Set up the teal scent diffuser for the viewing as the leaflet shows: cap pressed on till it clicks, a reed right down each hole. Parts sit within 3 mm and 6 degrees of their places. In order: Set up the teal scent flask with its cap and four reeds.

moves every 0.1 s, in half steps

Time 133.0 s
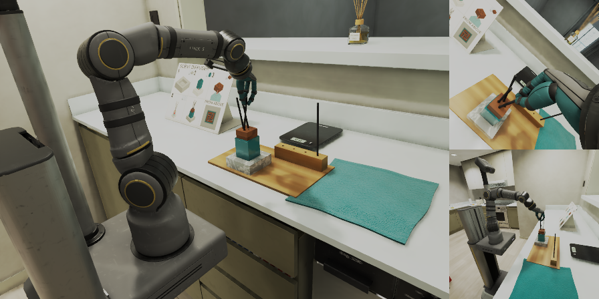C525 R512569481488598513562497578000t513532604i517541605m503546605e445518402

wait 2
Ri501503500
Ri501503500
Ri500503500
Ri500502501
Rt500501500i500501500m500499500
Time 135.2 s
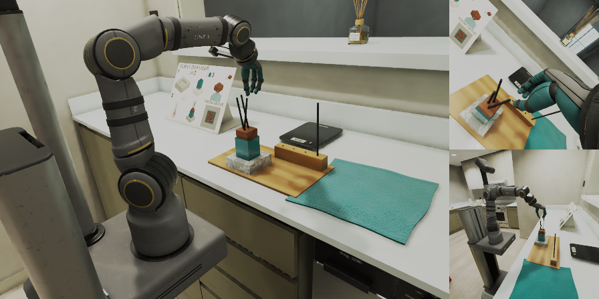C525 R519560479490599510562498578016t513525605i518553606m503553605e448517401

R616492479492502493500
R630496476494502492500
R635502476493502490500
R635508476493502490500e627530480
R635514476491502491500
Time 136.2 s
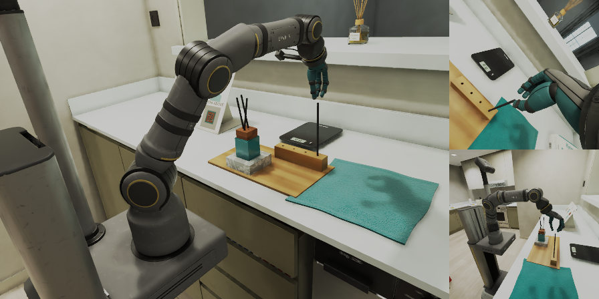C525 R565566470499600500564501577016t513525605i518553606m503553605e491527398

R508548498
R502548499
R502540499
R500526500
hold
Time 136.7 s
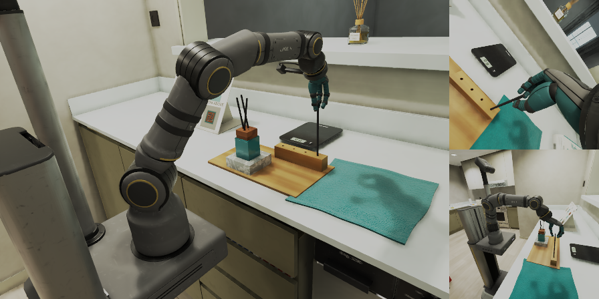C525 R565574470500600500564500577016t513525605i518553606m503553605e491528397

hold
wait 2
R501500502t500508500i500493500m500494500
R501502502
Rt500508499i500493499
Rt500507499i500492499m500494499
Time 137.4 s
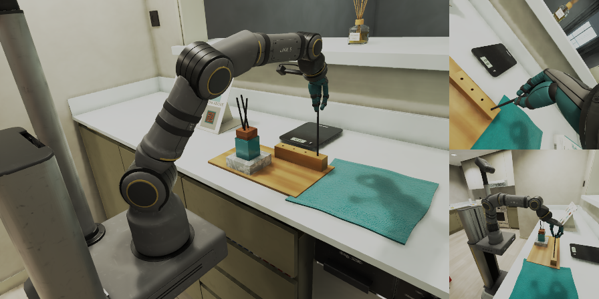C525 R565575471500600500564500577003t513532605i518547606m503548606e492528397

Rm500494499
Rt500502500i500497500m500498500
Rt500501499i500500499m501501499
hold
hold
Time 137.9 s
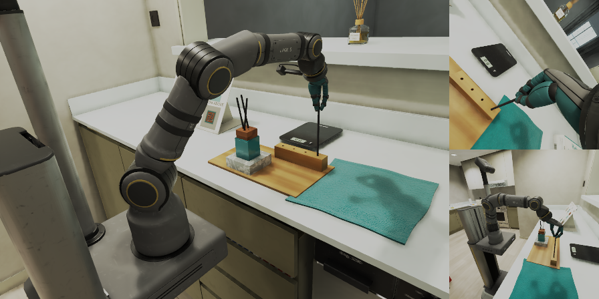C525 R565575471500600500564500577000t513535604i518543605m504546605e492528397

R500496500t500501500m500499500
R504480500
R508460498
R508442498
R504430500
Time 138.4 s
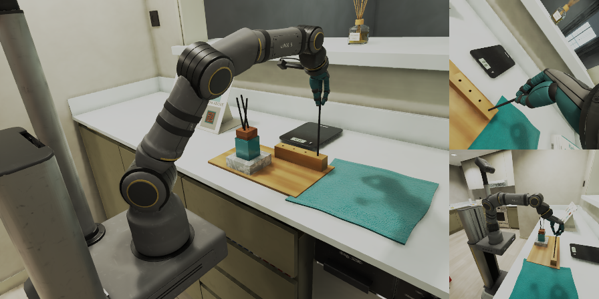C525 R566570470500600500564500577000t513535605i518544605m503546605e492528398

R500434500
R496442502498500501500
R487448505496500502500
R473444512494500506500
R450434522493500508500
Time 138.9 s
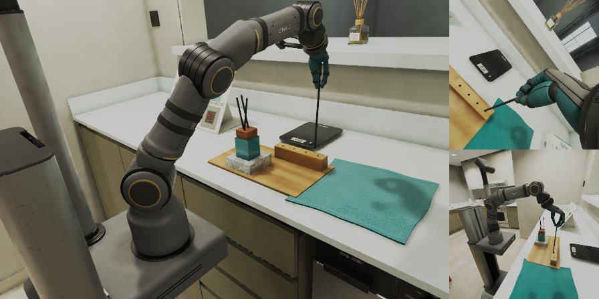C525 R564557471499600498564502577000t513535605i518544605m503547605e492528401

R432426529491500509500
R413424537491502509500
R401426544491502509500
R390436549491500509500
R387450551493500508500
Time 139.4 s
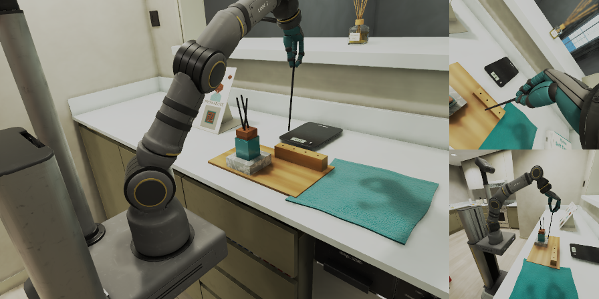C525 R546541479493599492564511576000t513535605i518544605m503546605e488527409

R391468547493500508500
R400482542495500507500
R415494536
R433502531497500504500
R453506523
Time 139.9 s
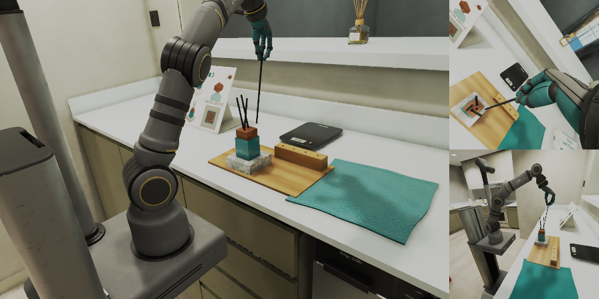C525 R525537488489599488564516575000t513535605i518544605m503546605e481525413

R469508514
hold
R495502503
R500500500
hold
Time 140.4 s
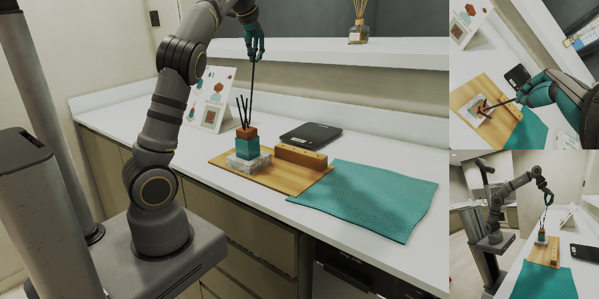C525 R521538490488599488564517575000t513535605i518544605m503546605e479524413

hold
hold
hold
R502504495e504500491
R501512493e500496484
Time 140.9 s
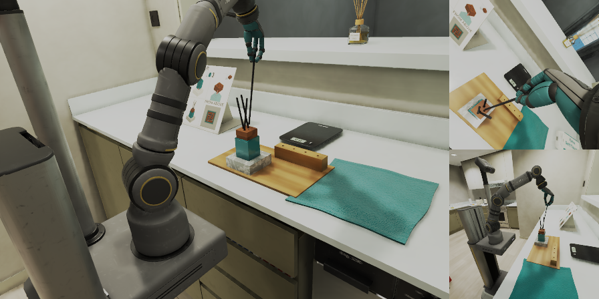C525 R521539490488599488564517575000t513535605i518544605m503546605e479524412

R500518491e496492480
R498522492e491490482
R497520495e490490485
R498518496e492494489
R499512498e494496494
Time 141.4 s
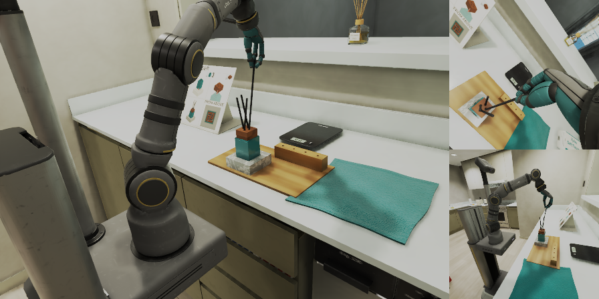C525 R520543488488599488564517575000t513535605i518544605m503546605e478522408

Re497498499
hold
hold
hold
R497516504
R494532506
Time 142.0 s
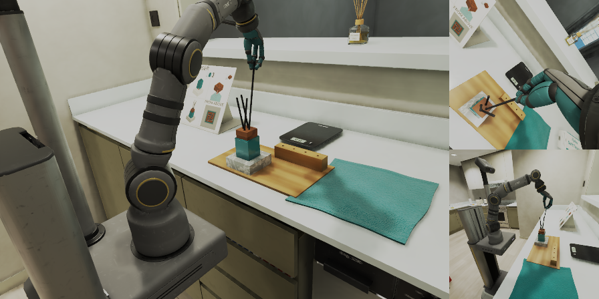C525 R520544488488599488564517575000t513535605i518544605m503546605e477522408

R490554503499500503500
R489568497
R489580492
R490584490
R491576491
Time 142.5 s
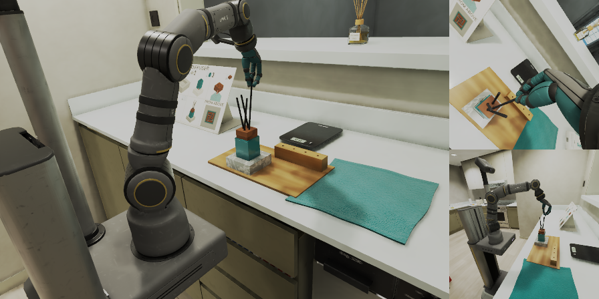C525 R518559488487598488563518575000t513535605i518544605m503546605e472520404

R494564492
R496544493
R497528495
R499514498
hold
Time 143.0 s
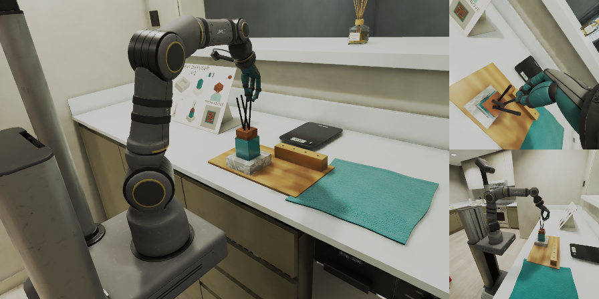C525 R516568487487598488564518575000t513535605i518544605m503546605e469519403

hold
R502500499
hold
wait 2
Rt500496500i500504501m500502500
Rt500492500i500508500m500506500
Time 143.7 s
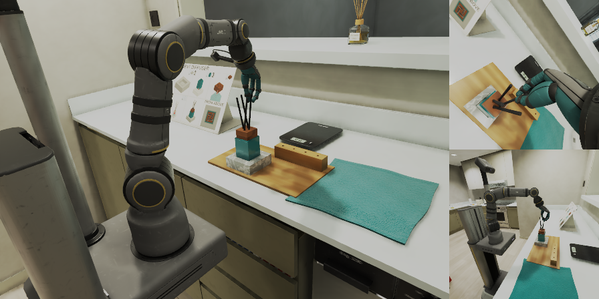C525 R516568487487598488564518575000t513534605i518546605m503547605e469519403

Rt500491500i500508500m500506500
Ri500507500m500506500
Ri499505500m500504500
Ri499504500
Ri499501500m500501500
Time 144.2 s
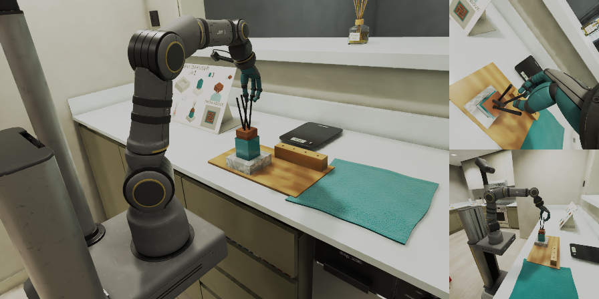C525 R516568487487598488564518575016t513526605i517555605m503555605e469519403

R503488501i500499500m500499500
R506468503
R505450502502500499500
R502442499503500496500m500499500
R489436483507500492500
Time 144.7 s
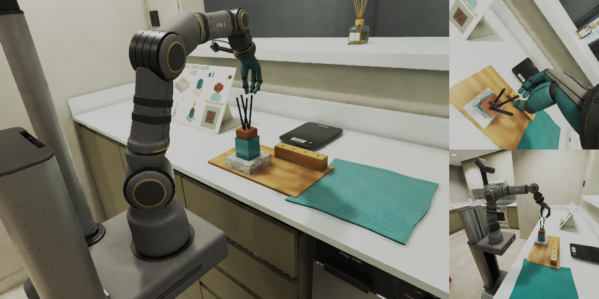C525 R517561487488599489564516575015t513526605i518553605m503553605e470519403

R471430463510500488500
R455430440513500486500
R444438421513500486500
R444456416513500486500
R452476423510500490500
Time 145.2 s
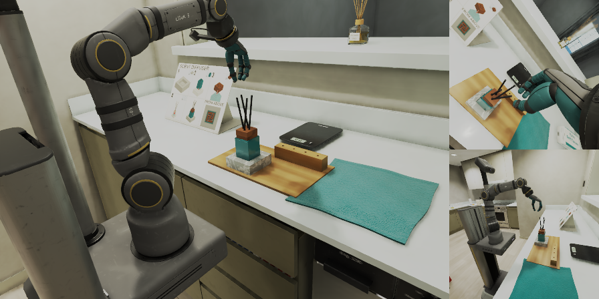C525 R507548474498600498565502576015t513526605i518553605m503553605e444518398

R467492438506500494500
R482500458504500498500
R491502475
hold
hold
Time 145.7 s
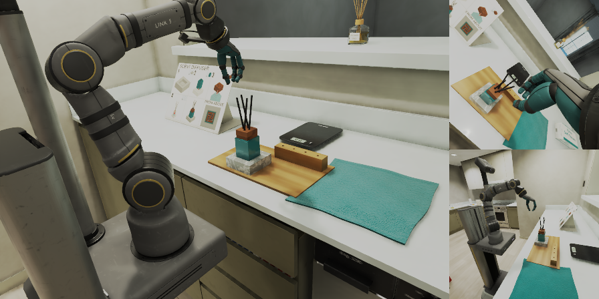C525 R503548466500600501565499576015t513526605i518553605m503553605e432521394

R502502499
hold
hold
hold
hold
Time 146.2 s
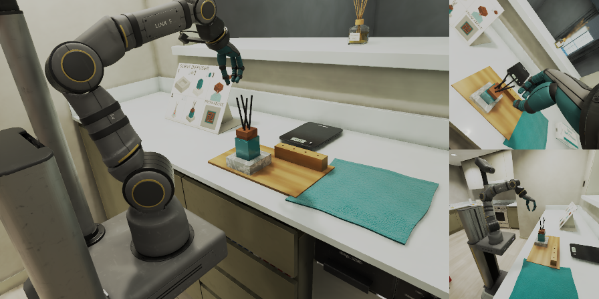C525 R503548466500600501565499576015t513526605i518553605m503553605e432521394

hold
hold
hold
hold
hold
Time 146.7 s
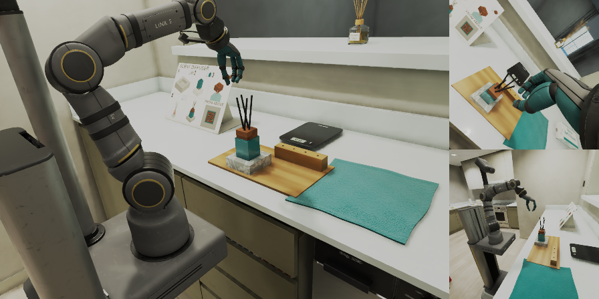C525 R503548466500600501565499576015t513526605i518553605m503553605e432521394

done
